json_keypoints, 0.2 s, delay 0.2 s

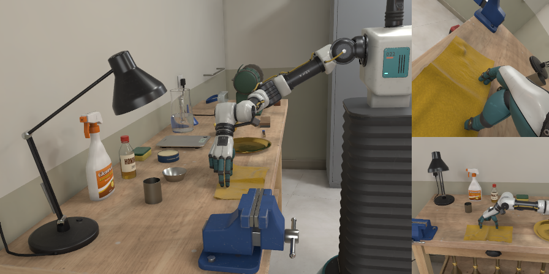R 458 -575 895, 2 0 -100, 100 0 2, 86, tips 15 -4 124, 24 97 125, 7 97 125, -10 40 66, -22 39 59. Camera 1642 -343 1362, -94 -24 -26, -23 97 -6
{"arm": {"points": [456.2, -575.1, 1014.9, 405.1, -574.7, 894.0, 511.2, -574.9, 895.7], "thumb": [15.1, -4.1, 124.3], "index": [23.7, 97.1, 125.3], "middle": [6.6, 97.0, 125.2], "ring": [-9.8, 40.2, 65.9], "little": [-21.6, 39.1, 59.3]}}

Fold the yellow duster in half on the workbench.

{"arm": {"points": [455.4, -609.1, 1013.2, 404.8, -608.8, 892.5, 509.6, -608.9, 894.0], "thumb": [13.9, -2.9, 124.8], "index": [23.7, 97.3, 125.3], "middle": [6.4, 97.1, 125.2], "ring": [-9.9, 40.2, 65.8], "little": [-21.5, 39.5, 58.6]}}
